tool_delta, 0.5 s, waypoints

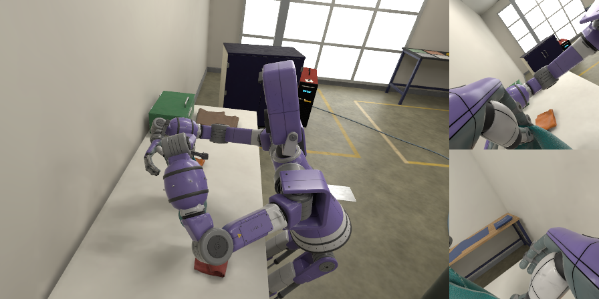R -191 720 936, 63 46 -63, -71 0 -71, 40, tips 15 20 124, 21 74 125, 4 75 125, -12 75 122. L -74 585 837, 2 94 35, -5 35 -94, 0, tips 16 -41 125, 22 -50 126, 5 -49 126, -13 -46 122. Base. Camera 991, 5 54 84, 100 -9 0

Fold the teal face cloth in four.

R516506524524501488501t500500501i500500500m500500500r500500500 L500500500500500500500t504463480i496524488m500513493r500499500 B500500500
